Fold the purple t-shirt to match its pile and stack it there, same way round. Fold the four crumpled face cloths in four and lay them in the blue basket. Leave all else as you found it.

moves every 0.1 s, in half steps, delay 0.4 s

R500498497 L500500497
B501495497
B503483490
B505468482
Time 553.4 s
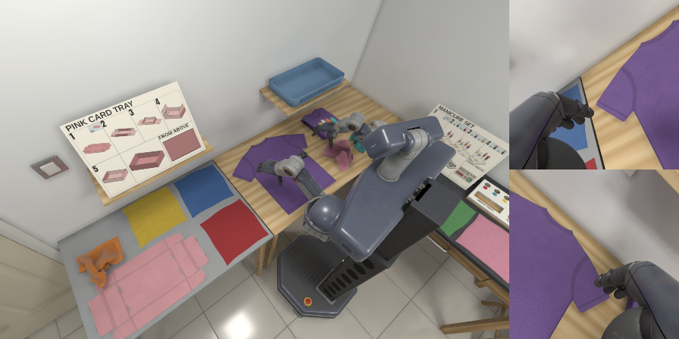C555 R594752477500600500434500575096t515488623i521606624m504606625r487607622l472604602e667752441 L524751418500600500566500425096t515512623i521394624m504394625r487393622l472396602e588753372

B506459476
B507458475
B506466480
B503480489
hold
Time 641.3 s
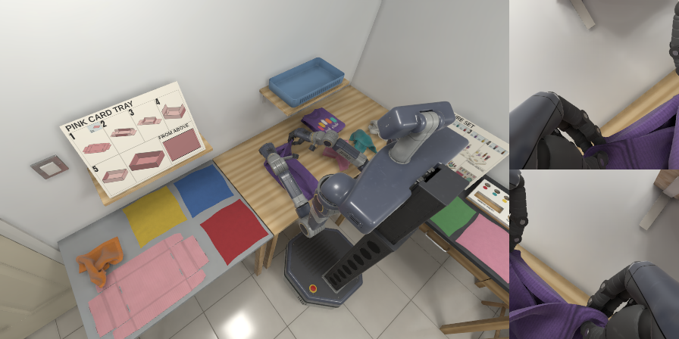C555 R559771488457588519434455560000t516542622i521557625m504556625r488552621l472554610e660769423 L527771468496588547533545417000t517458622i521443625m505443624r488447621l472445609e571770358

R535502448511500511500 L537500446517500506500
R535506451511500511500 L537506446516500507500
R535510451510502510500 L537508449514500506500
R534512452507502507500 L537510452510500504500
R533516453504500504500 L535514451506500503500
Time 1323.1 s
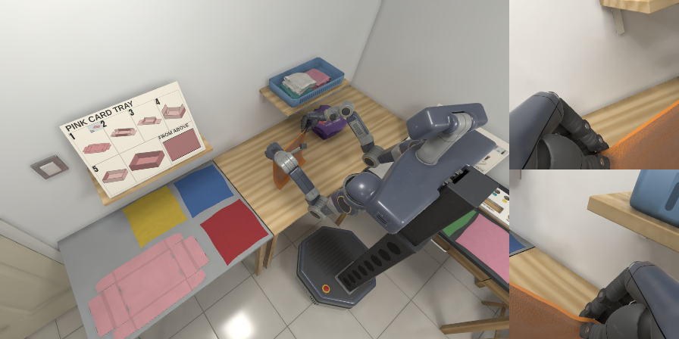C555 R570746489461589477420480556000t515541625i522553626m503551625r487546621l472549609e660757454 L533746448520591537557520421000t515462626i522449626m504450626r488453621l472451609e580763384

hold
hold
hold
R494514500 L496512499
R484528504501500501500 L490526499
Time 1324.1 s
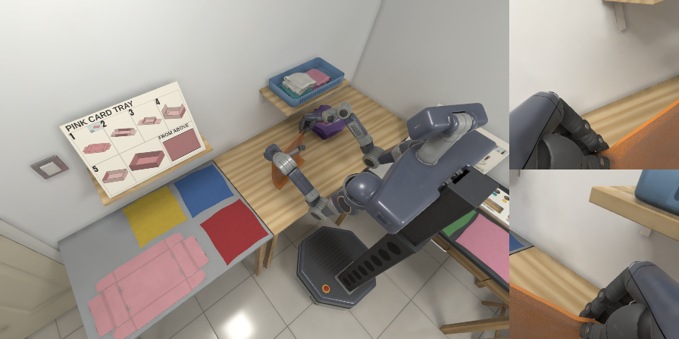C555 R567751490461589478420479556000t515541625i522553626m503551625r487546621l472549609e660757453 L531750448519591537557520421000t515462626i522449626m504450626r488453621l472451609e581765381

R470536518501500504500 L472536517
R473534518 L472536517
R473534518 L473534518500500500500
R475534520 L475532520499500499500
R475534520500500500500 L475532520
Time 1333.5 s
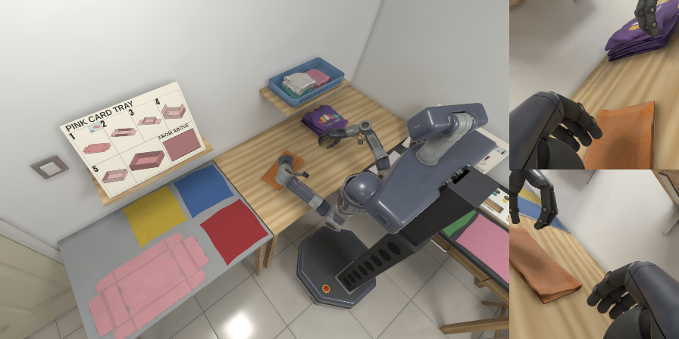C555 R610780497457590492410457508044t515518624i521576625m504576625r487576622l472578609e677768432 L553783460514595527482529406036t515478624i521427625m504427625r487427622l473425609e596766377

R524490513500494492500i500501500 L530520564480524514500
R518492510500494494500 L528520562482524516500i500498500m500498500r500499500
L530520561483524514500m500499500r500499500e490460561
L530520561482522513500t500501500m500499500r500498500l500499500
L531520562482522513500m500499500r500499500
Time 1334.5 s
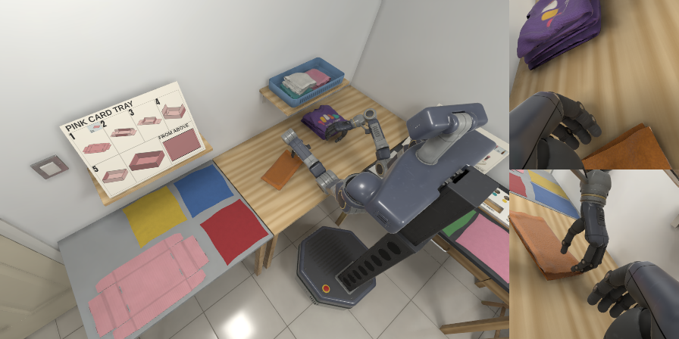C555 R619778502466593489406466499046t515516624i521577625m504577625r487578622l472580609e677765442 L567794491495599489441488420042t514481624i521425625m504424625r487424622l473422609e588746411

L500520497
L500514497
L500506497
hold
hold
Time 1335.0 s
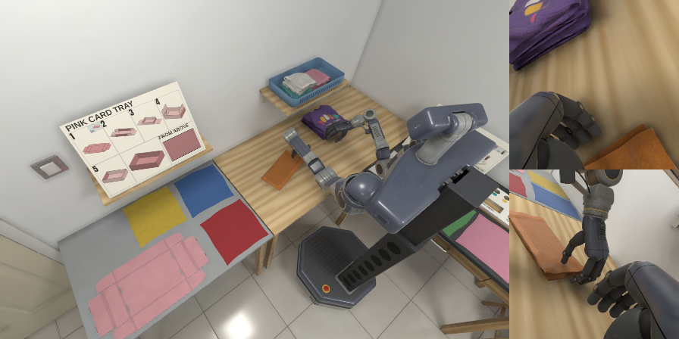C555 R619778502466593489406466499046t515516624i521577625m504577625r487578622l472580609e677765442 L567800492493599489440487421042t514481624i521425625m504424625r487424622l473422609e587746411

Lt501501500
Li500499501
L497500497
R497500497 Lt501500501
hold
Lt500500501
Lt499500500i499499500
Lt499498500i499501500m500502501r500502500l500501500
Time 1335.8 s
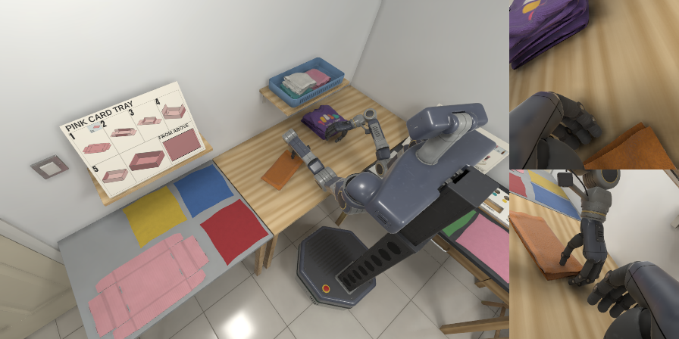C555 R618778502466593489406466499046t515516624i521577625m504577625r487578622l472580609e677765442 L567801492494599489440487421043t515482624i521425626m504424625r487424622l473422609e587746411

L499502496t500498499m500502500l500502500
L496504493t500496499i500504500r500503500l500501500
L494504492499500501500t500496499i500503499r500506500l500506500
L494504492497500503500t500492499i500505499m500501500
L497504492496500504500t501488498i500506499m500503500
L497502492t501487497i500507499m500504499l500502500
L497502492496500501500t501489497i500507499m500504499r500502500l500502500
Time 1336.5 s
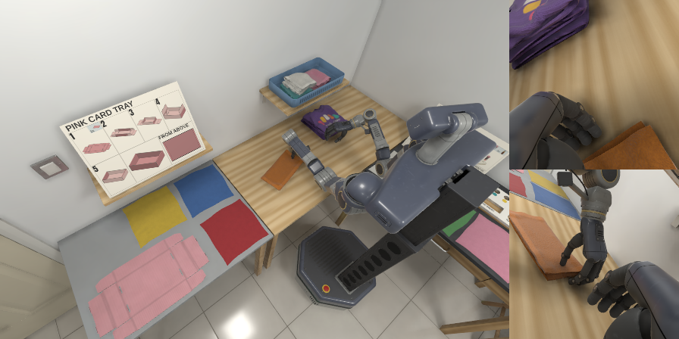C555 R618778502466593489406466499046t515516624i521577625m504577625r487578622l472580609e677765442 L566801491494599489440487421037t515479624i521426626m504426625r487428622l472424609e587746411

Lt501490498i500507499m500504500r500503500l500503500
L497500494500500500500m500504500r500503500l500503500
L496498493504500499500t500494499i500504499m500504500r500503500l500504500
L497496492510500493500t500494498i500504499m500504499r500504500l500504500
L497496492516500487500t500495499i500504500m500503500l500504500
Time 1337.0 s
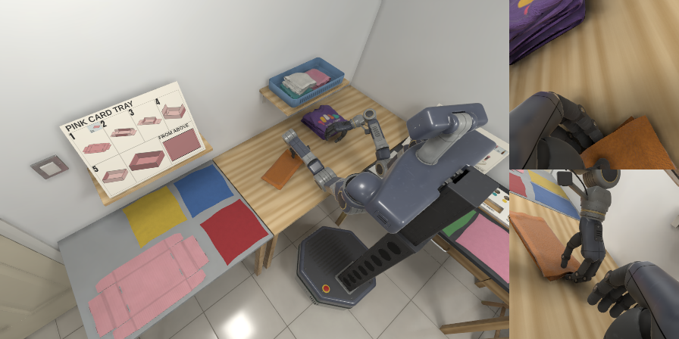C555 R618778502466593489406466499046t515516624i521577625m504577625r487578622l472580609e677765442 L566801490492599486441484421016t516464621i521436624m504431624r487433622l472430609e587746411

L494496492521500484500m500503500r500503500
L496494493523500483500t500496500i500503500r500503500l500502500
L497496494517500489500t500498500m500503500r500503500l500503500
Lt500501501i500502500m500502500r500503500
Lt499503501i500501500r500503500l500503500
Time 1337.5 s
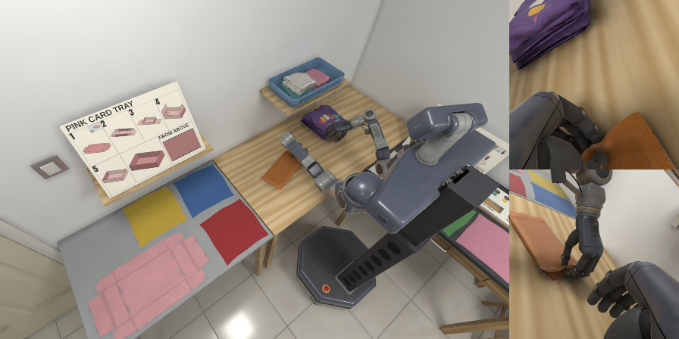C555 R618778502466593489406466499046t515516624i521577625m504577625r487578622l472580609e677765442 L565800489501600499440500420005t516459621i521440624m504436624r487438622l472436609e587750407

L501498499t499505502i500500501
Lt499505502m500500501l500502500
Lt499505502r500501500
Lt500503501r500502500l500502500
Lm500501500
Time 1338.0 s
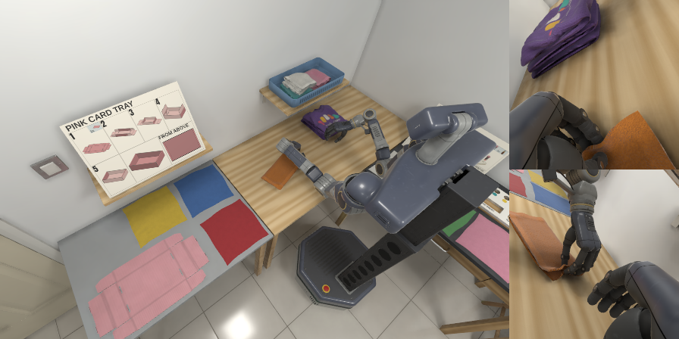C555 R618778502466593489406466499046t515516624i521577625m504577625r487578622l472580609e677765442 L565800489505600505440507420007t516461622i521440625m504438624r487442622l472440610e588751405

hold
L501500499
L506498506496500501500t500504501i500498500m500498500r500497500l500497500
L510498513493500504500t500506501i500497500m500497500r500494500l500494500
L513496516494500506500t500513501i500488500m500489500r500486500l499487500
L514496514493500507500t500505500i500496500m500497500r500493500l500493500
L508494508493500507500t500512500i500490500m500491500r500488500l501490500
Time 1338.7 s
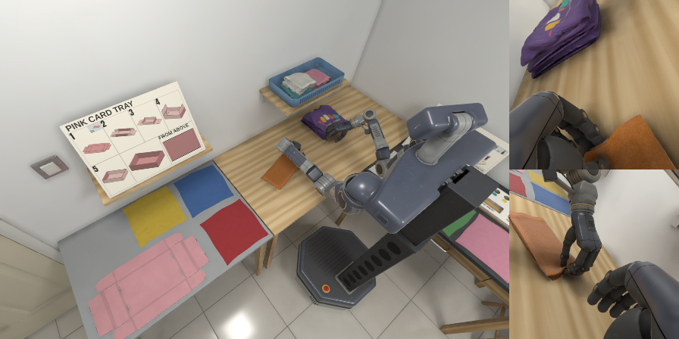C555 R618778502466593489406466499046t515516624i521577625m504577625r487578622l472580609e677765442 L565800489505600504440506420009t515464623i521440625m504439625r487444622l472442609e587751406

L503494503492500506500t500505500i500498500m500498500r500496500l501496500
L501492499492500506500t500511500i500490500m500490500r500489500l500489500
L500492497494500506500t500502500i500498500m500498500r500497500l500496500
L497496494496500504500t500508500i500491500m500491500r500491500l500491499
L494498492496500501500t500502500i500497500m500497500r500498500l500497499
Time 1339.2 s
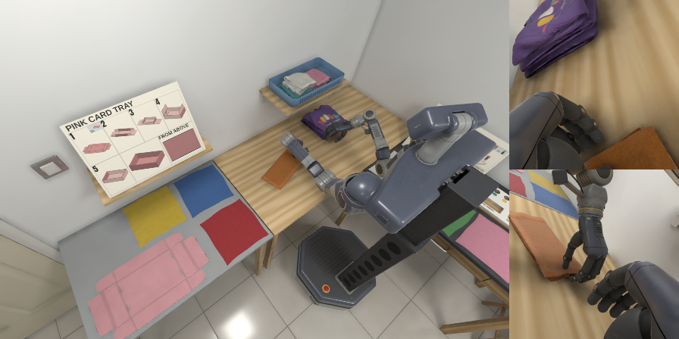C555 R618778502466593489406466499046t515516624i521577625m504577625r487578622l472580609e677765442 L568799493499600496440496420034t515478624i521429625m504429625r487429622l473428610e587747410

L493498487496500501500t500508500i500491500m500491500r500492500l501494500
L493498487
hold
L499500496l500497500
hold
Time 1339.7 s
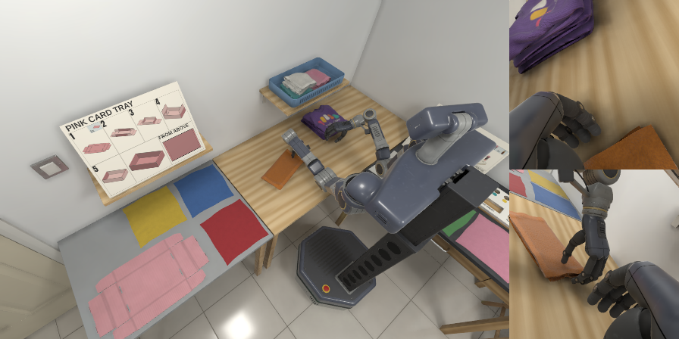C555 R618778502466593489406466499046t515516624i521577625m504577625r487578622l472580609e677765442 L567798491495599490440489421050t515485625i521421625m504420625r487421622l472419609e587747410

hold
L500504497500506500500t500498500i500502500m500503500r500502500l500502500
L501508496500512500500t500495500m500501500r500504500l500505500
L501510496501514501500t500497500i500503500m500503500r500503500l500502500
L501508496501512501500t500497500m500501500r500505500l500505500
L499504496500508500500t500492499i500505500m500503500r500505500
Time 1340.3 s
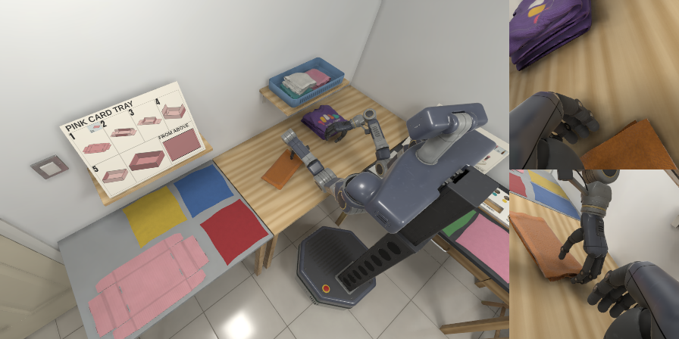C555 R618778502466593489406466499046t515516624i521577625m504577625r487578622l472580609e677765442 L566799491495599490440489421059t515490625i521416625m504416625r487416622l473413609e587747410

L497504494t500496500i500505500m500505500r500505500
L496504493499500501500t500496500i500505500r500504500l500503500
L496502493497500503500t500497500i500505500m500505500r500504500l500503500
L497502492497500503500t500496500i500505500m500505500l500503500
L496504490497500503500t500496500i500505500m500505500r500504500l500503500
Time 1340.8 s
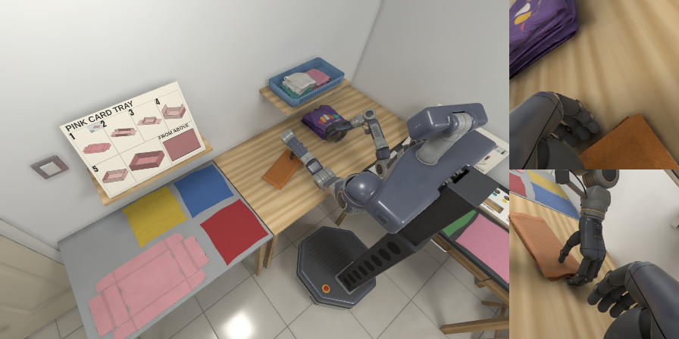C555 R618778502466593489406466499046t515516624i521577625m504577625r487578622l472580609e677765442 L566801490494599491432489427047t515483624i521421625m504420625r487423622l473421610e585746411

L497504492497500503500t500496500i500505500m500505500l500503500
L496504493497500503500t500498500i500502500m500501500r500504500l500505500
L494504492497500503500t500491498i500506499m500502499r500504500l500505500
Lt501484496i500509498m500504499l500505500
Lt501484496i500510498
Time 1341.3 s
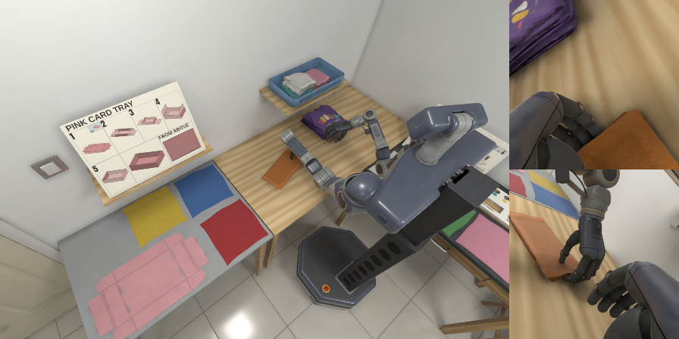C555 R618778502466593489406466499046t515516624i521577625m504577625r487578622l472580609e677765442 L565801489492599490432487427038t515479624i521425625m504427625r487428622l473425610e585746411

L500500494t501488497i500507499m500504499r500502500l500502500
L501498496499500501500i500505500m500504500r500503500l500503500
Lt500496500r500503500
L500500497t500500501i500502500r500504500l500503500
Lt500502501r500504500l500503500
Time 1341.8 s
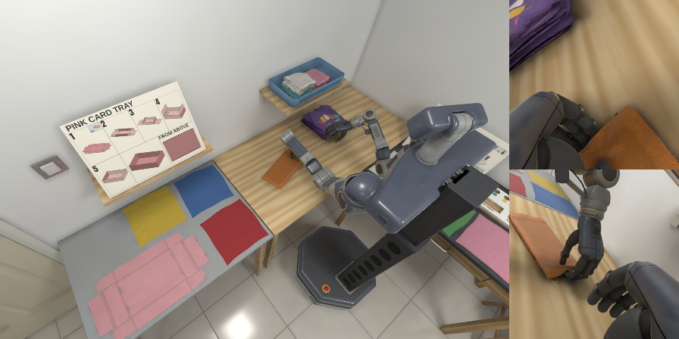C555 R618778502466593489406466499046t515516624i521577625m504577625r487578622l472580609e677765442 L564801489491599488433485428016t516465621i521435624m504432624r487433622l473431610e585746411

Lt500503501m500501500r500504500l500504500
Lt499504502i500499501
Lt499505502m500500501
hold
Lm500500501r500501500l500501500
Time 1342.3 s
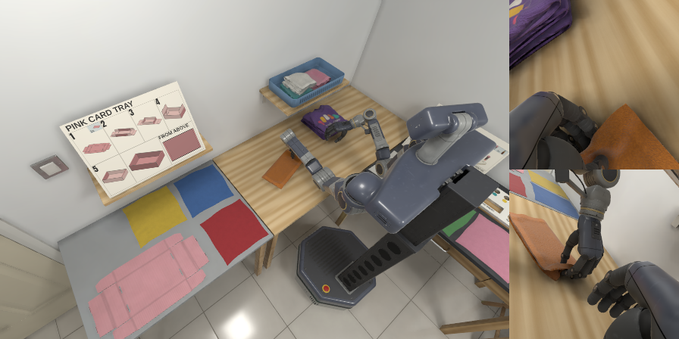C555 R618778502466593489406466499046t515516624i521577625m504577625r487578622l472580609e677765442 L565801488490599488433484428012t516463622i521437624m504435624r487438622l473435610e585746411

Lm500501500r500502500
Ll500501500
L499500496504500496500t500502501r500500499l500499500
L497498494510500490500t500503501i500499500m500499500r500497500l500497500
L494496492516500484500t500504501i500499500r500494500l500494500
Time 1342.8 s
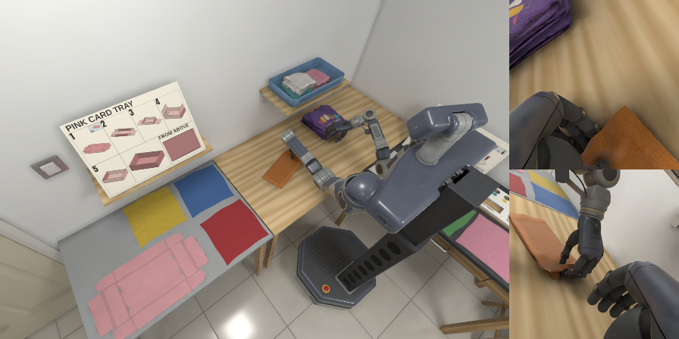C555 R618778502466593489406466499046t515516624i521577625m504577625r487578622l472580609e677765442 L564801488490599488433484428016t515467624i521437625m504436625r487441622l473438610e585746411

L493494490521500482500r500494500e503512489
L494496492517500486500t500504500
L499498496507500493500t500504500
hold
Lt500501500i500501500m500501500r500502500l500503500
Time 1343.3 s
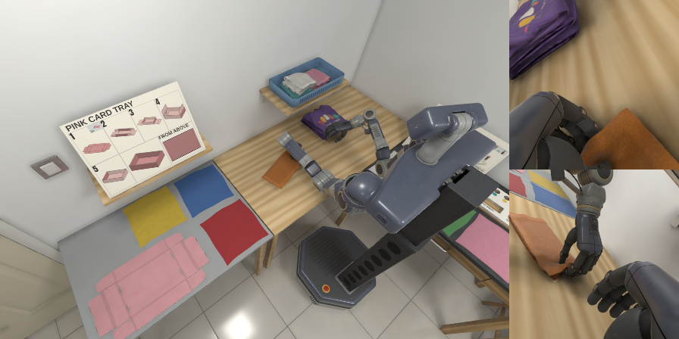C555 R618778502466593489406466499046t515516624i521577625m504577625r487578622l472580609e677765442 L564800488502600500432501427019t515469624i521435625m504435625r487435622l473433610e585748408

Lt500497500i500504500m500505500r500505500l500506500
hold
Li500504500m500505500r500505500l500506500
Lt500497500i500504500m500505500r500505500l500506500
Lt500497500i500504500m500505500r500505500l500506500
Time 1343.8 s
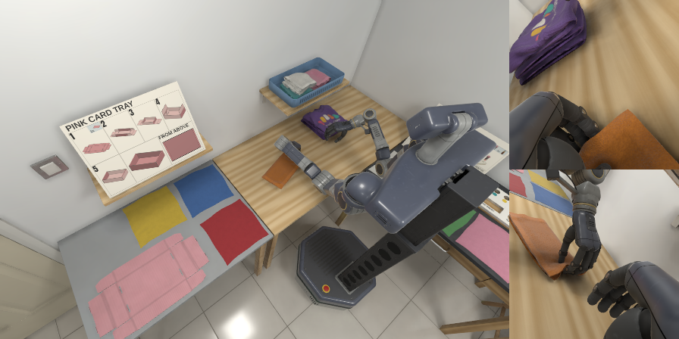C555 R618778502466593489406466499046t515516624i521577625m504577625r487578622l472580609e677765442 L564800488503600501432503427018t515470624i521437625m504438625r487437622l472437610e585749408

Lt500496500i500505500m500505500r500505500l500506500
Lt500496500i500505500m500505500r500505500l500506499
Lt500496500i500505500m500505500r500505500l500506499
Lt500495500i500506500m500506500r500505500l500505500
L500500497t500494499i500506499m500506499r500505500
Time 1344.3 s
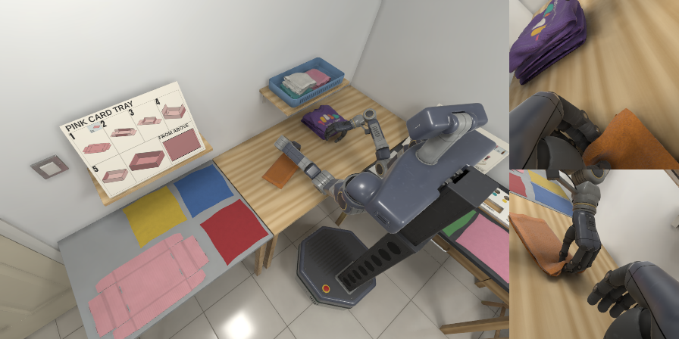C555 R618778502466593489406466499046t515516624i521577625m504577625r487578622l472580609e677765442 L564800488503600501432503427009t515467624i521443625m504444626r487444622l472444610e585749408

Lt500493499i500507498m500506499r500505500
Lt500492498m500504498
Lt501485495i499508497m500505497
Lt502479493i498511496m501507496
L496488493501498499500t502478492i498512495
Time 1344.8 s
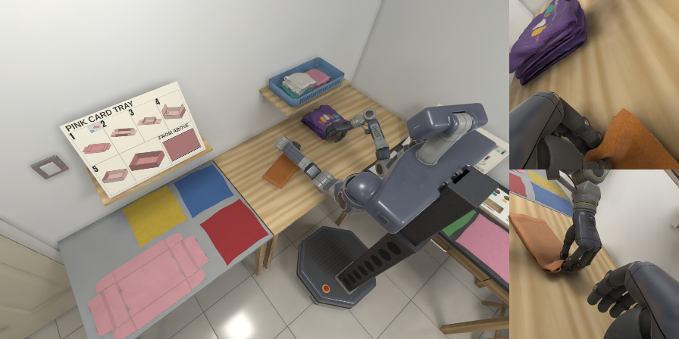C555 R618778502466593489406466499046t515516624i521577625m504577625r487578622l472580609e677765442 L564800488503600501432503427003t515467625i522447626m504449627r487451622l472451610e585749408

L493472487503498497500t502479493
L489462483504498496500
L487458482506496494500
L486458480507496493500
L486462477507496493500
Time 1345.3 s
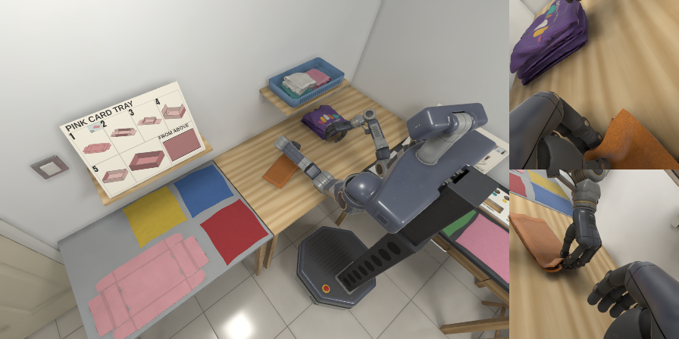C555 R618778502466593489406466499046t515516624i521577625m504577625r487578622l472580609e677765442 L563797487504600502433505426001t515465625i521448626m505449626r487453622l472451610e586749407

L484464476507496493500
L483466475507496493500
L487476482
L494490492
L500498497501500499500
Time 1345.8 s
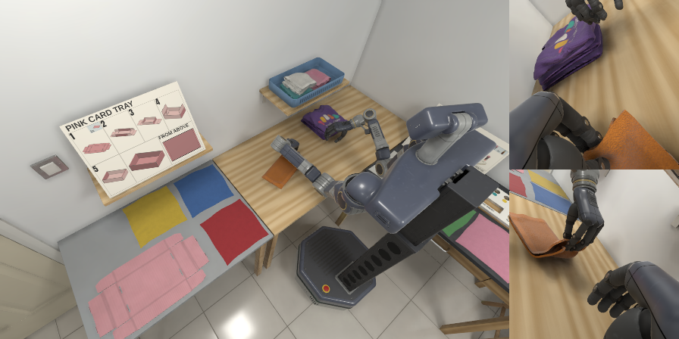C555 R618778502466593489406466499046t515516624i521577625m504577625r487578622l472580609e677765442 L559787482510599509436513424001t515464625i521448626m505448627r487453622l472451610e586751405

hold
L500498497
hold
hold
hold
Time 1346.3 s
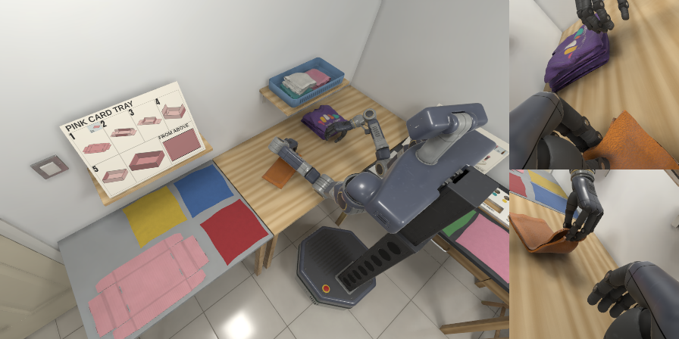C555 R618778502466593489406466499046t515516624i521577625m504577625r487578622l472580609e677765442 L558784480512599511437517424001t515464625i521448626m505448627r487453622l472451610e586752405

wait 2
L492488486503500497500
L482476473507500493500
L475474466510500490500
L476476465510498490500m500508496
L476480465508496492500
L476484465508496492500
